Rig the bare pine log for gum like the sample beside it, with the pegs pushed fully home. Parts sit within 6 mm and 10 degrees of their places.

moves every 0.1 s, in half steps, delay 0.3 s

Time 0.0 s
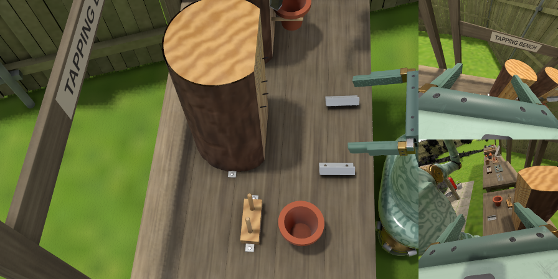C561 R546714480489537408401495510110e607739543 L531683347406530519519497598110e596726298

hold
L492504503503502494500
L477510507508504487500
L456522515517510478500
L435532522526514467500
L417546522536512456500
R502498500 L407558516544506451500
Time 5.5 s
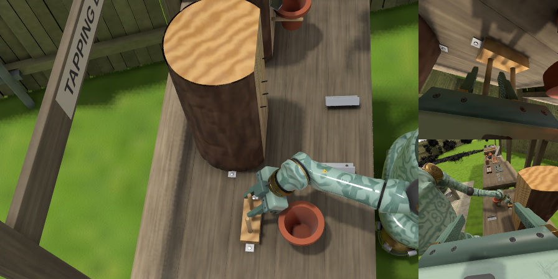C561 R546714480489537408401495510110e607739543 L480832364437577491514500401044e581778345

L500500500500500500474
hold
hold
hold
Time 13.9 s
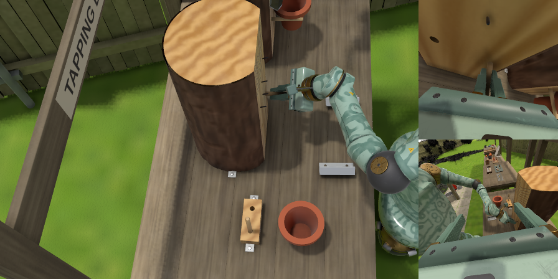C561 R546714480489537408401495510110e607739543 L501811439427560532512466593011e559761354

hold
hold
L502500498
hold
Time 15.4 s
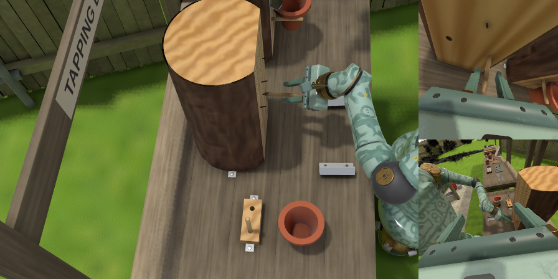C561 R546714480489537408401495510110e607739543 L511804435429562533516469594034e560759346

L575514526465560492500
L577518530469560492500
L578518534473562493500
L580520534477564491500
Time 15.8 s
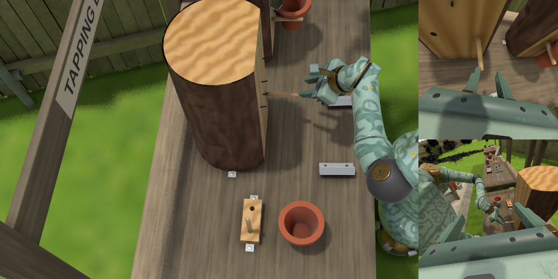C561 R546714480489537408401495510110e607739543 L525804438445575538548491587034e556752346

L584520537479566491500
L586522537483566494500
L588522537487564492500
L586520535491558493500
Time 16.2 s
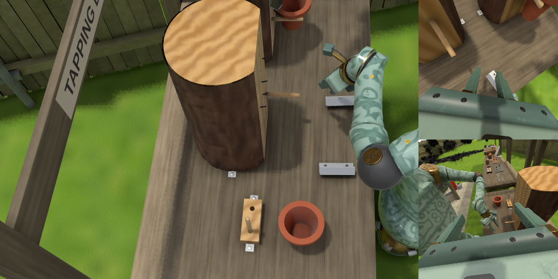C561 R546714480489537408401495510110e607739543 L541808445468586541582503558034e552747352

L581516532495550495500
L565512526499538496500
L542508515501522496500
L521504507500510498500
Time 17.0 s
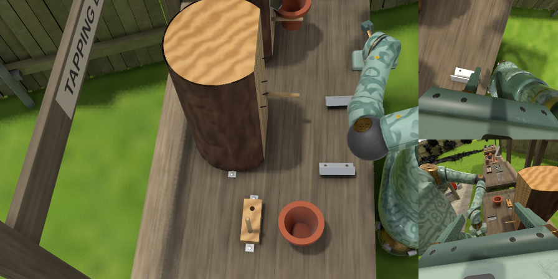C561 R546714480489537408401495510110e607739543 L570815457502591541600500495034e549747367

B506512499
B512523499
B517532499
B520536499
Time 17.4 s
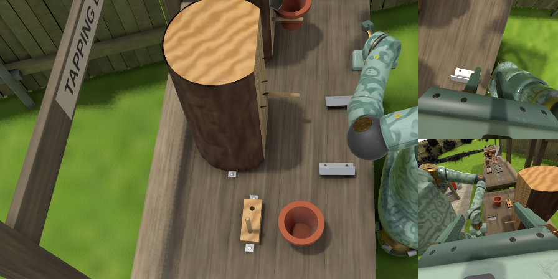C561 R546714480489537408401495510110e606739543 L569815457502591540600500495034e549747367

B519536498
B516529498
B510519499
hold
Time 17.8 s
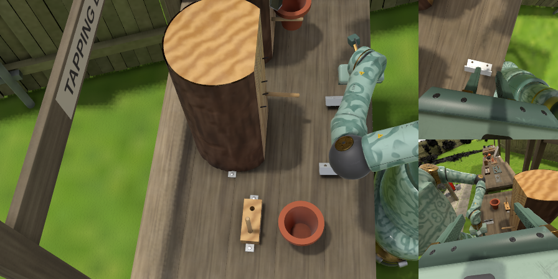C561 R534714468489537408401495510110e597739533 L558815446502591541600500495034e539747358

hold
hold
hold
hold
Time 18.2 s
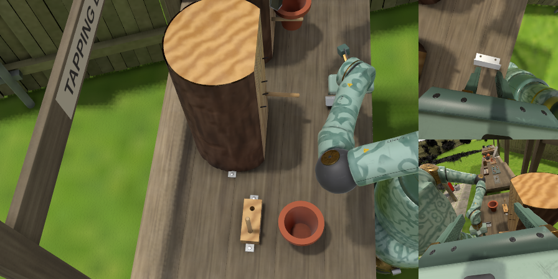C561 R529714463489538408401496510110e590739526 L552815441502591541600500495034e532747351

hold
hold
L502512500
L498530498
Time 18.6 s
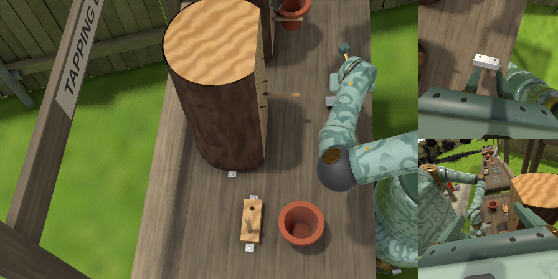C561 R529714464489537408401495510110e591739527 L553815441502591541600500495034e532747351

L499550496
L499562494500502500540
L500554498500502500540
L500536500500500500540
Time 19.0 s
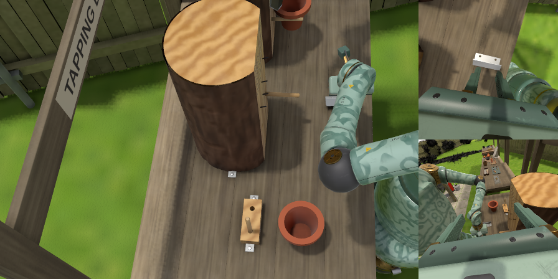C561 R529714464489537408401495510110e591739527 L553819441502591540600500495034e533749351

L500516500502500500536
L500504500
L500500500500500500500
hold
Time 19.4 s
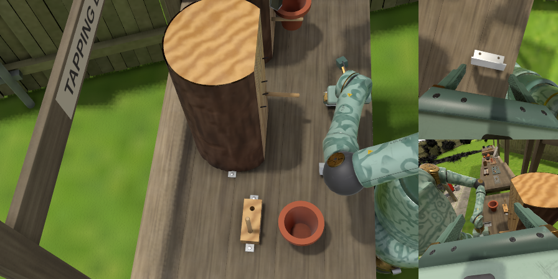C561 R530714464489537408401495510110e591739527 L552829440502592540600500494108e536754352

hold
hold
hold
L501506504
L501516508
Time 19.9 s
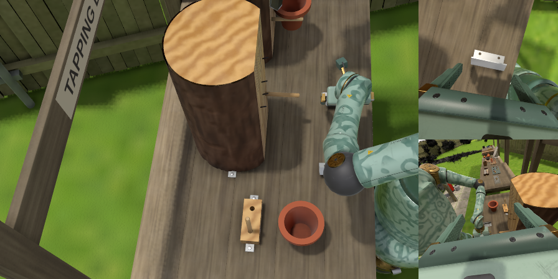C561 R529714464489537408401495510110e591739527 L552830441503591541600500494110e536755352

L502526512
L502532516
L502538518
L502540516
L502534514500498502500
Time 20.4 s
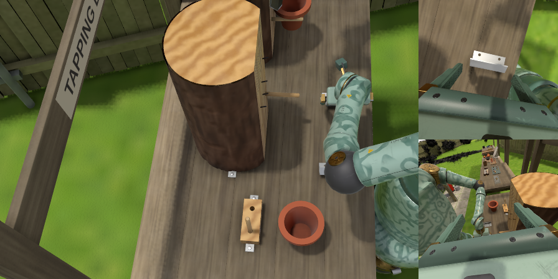C561 R530714464489537408401495510110e591739527 L553833442503591540600500494110e537757354

L502528512
L501518510500500500500
L499512504
hold
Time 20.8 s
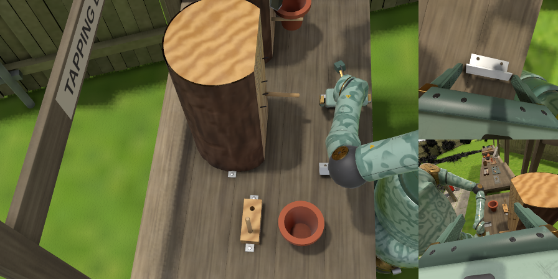C561 R529714464489537408401495510110e591739527 L553841446502592540600500494110e540761359

L502500500
hold
L502498500500500500460
L500500500500500500460
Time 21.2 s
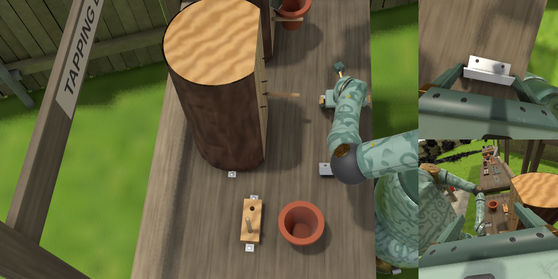C561 R529714464489537408401495510110e591739527 L553844447502592540600500494110e541763360

L500500500500500500460
L500500500500500500490
L500500500500500500490
L500500500500500500490
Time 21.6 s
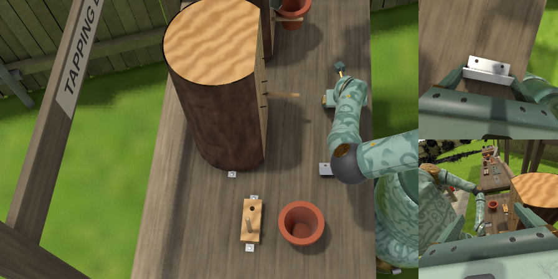C561 R530714464489537408401495510110e591739527 L553844447502592540600500494095e541763361

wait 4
L502490498
L500476498502498502500
L491450495508490515500
L477424487516480530500e503506446
L461400477527470542500e513516427
L448388467534464551500e522522420
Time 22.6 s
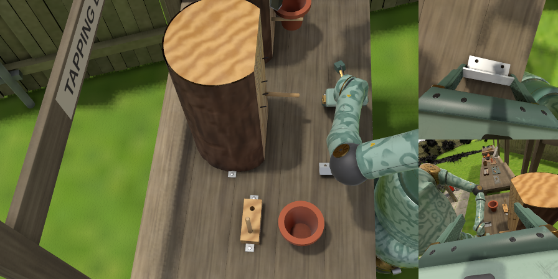C561 R529714464489537408401495510110e591739527 L553842447502591541600501495095e540762360

L439390460538464553500e532526425
L433398455537464555500e537526430
L430408451539464555500e538524440
L428416449541464556500
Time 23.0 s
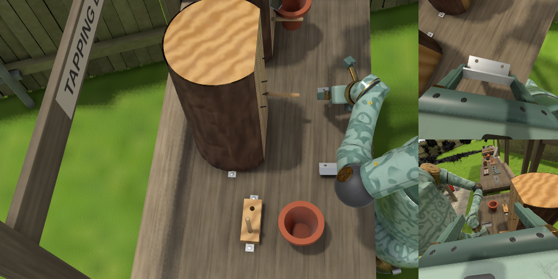C561 R530714464489537408401495510110e591739527 L545823442468579552595528516095e542764346

L428428447542466554500
L430438447542468554500
L428450447541470556500
L428460447541472556500
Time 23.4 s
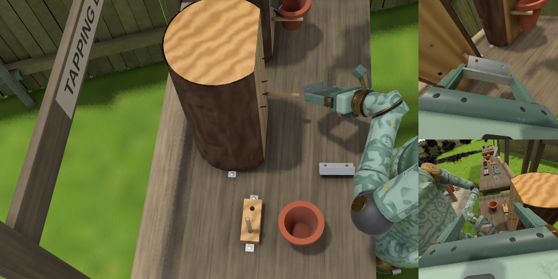C561 R530714464489537408401495510110e591739527 L531803432429543556570552549095e550769333

L433474455540474551500e518524518
L443486469533480544500
L456494482524486533500
L471498490516490520500
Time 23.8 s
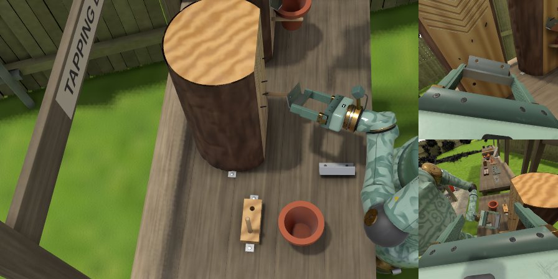C561 R530714464489537408401495510110e591739527 L515792421410495544535553577095e556773328

L487500494507494509500
L496500498501498504500
hold
hold
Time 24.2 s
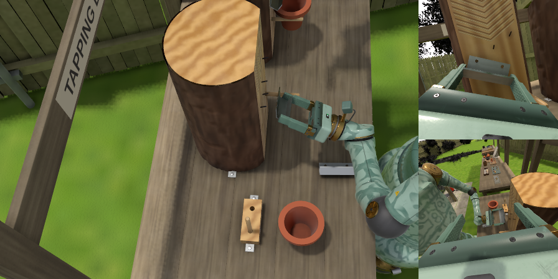C561 R529714464489537408401495510110e591739527 L506790416411465530513543589095e558777335

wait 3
L498498500
L494498501
L490498503
L490498503500500498500
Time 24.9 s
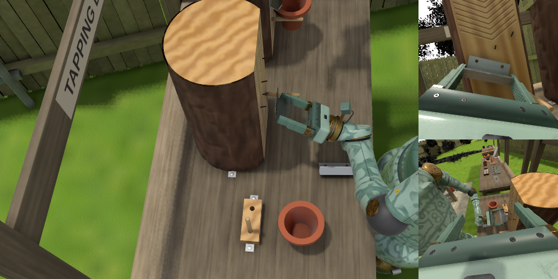C561 R530714464489537408401495510110e591739527 L505790416412463529511543590095e558777336

L490498503
L490498503
L490500503
L490502503
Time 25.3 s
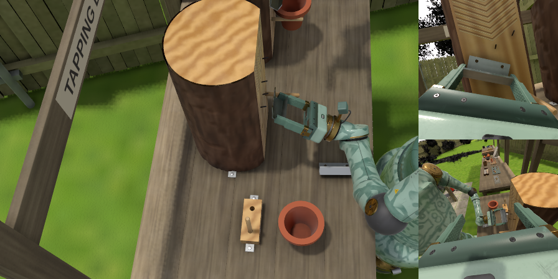C561 R529714464489537408401495510110e591739527 L503790416412463529512543590095e558777336

L490502501
L490502501
L490502501
L490504501
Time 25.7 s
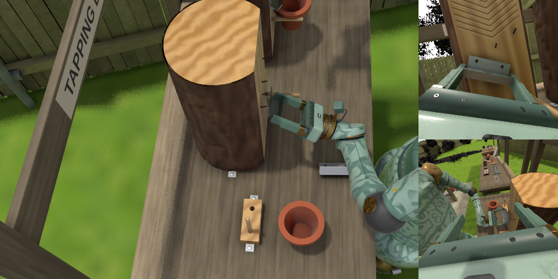C561 R529714464489537408401495510110e591739527 L501790417411464529512542590095e557777337

L490504501
L490502501
L490502501
L490504501
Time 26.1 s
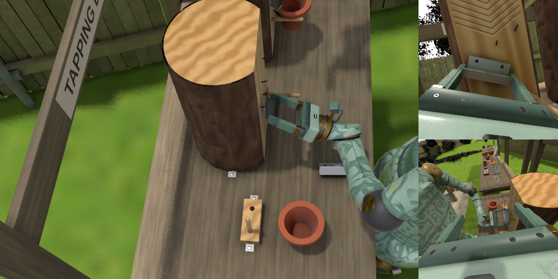C561 R530714464489537408401495510110e591739527 L498791417411464529512543590095e556776338

L490504503
hold
hold
hold
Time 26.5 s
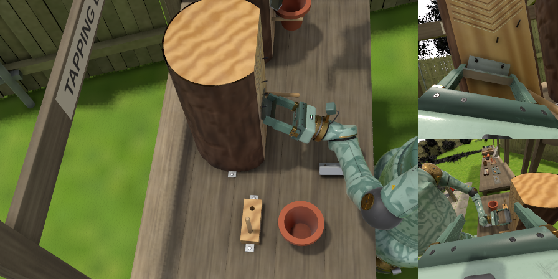C561 R530714464489537408401495510110e591739527 L496792417411464529512543590095e556776339

L500500500500500500500
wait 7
L500500500500500500515
L498500500
L496500499
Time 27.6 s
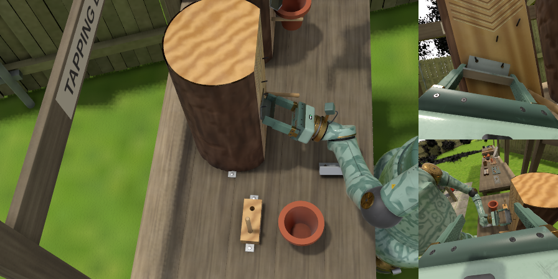C561 R530714464489537408401495510110e591739527 L496792418412463529511543590095e556777340

L498498500500500498500
L500498500
hold
hold
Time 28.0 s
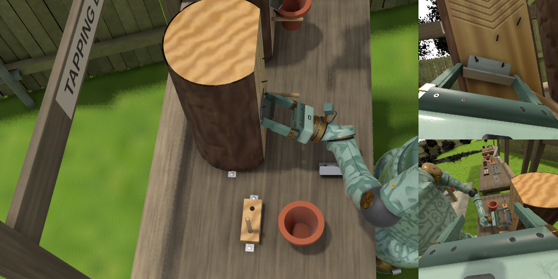C561 R529714464489537408401495510110e591739527 L495792418412463529511543590110e556776340

L513504496
L527510491
L544518485
L555522481498500498500
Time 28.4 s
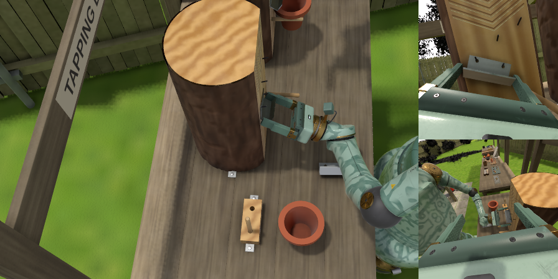C561 R529714464489537408401495510110e591739527 L495792417411464529512542590110e556776340

L551526480486498484500
L543528479472496470500
L541532477461496459500
L542536473454498450500e497474447
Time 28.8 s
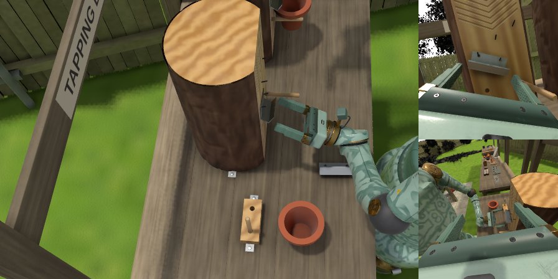C561 R530714464489537408401495510110e591739527 L505796414410466529513544589110e560779337

L544538471450502445500e492470451
L546538470450504445500e491470459
L546538468452508446500
L546538468452512446500
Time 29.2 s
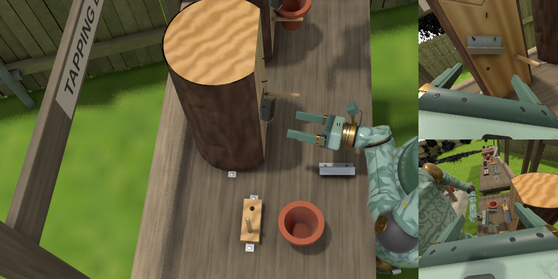C561 R530714464489537408401495510110e591739527 L514804409405506531528562573110e561776326

L546538468452516446500
L544538467455518444500
L545538465457520442500
L544536467461522443500
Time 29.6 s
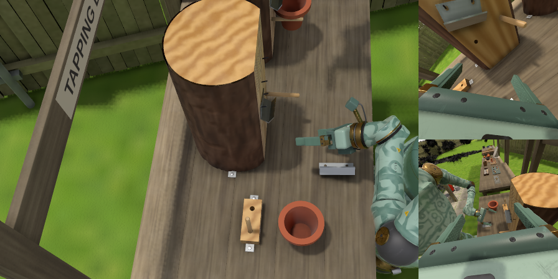C561 R530714464489537408401495510110e591739527 L524812402420553527559566547110e559769318

L544538467463526441500
L542538469467526441500
L536538472471524444500
L527534479476522451500
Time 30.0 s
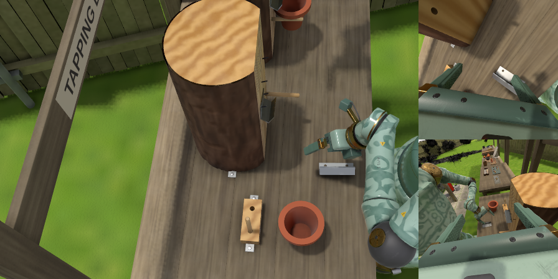C561 R530714464489537408401495510110e591739527 L534820395453587516588544518110e554763315

L516526488485516462500
L509518493491510475500
L504510497
L502502498499502496500
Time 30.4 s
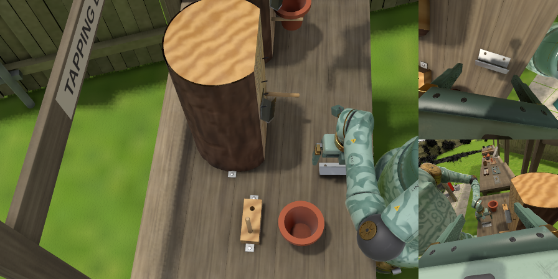C561 R529714464489537408401495510110e591739527 L541828390492600503600508495110e549758318

hold
hold
hold
L500500500
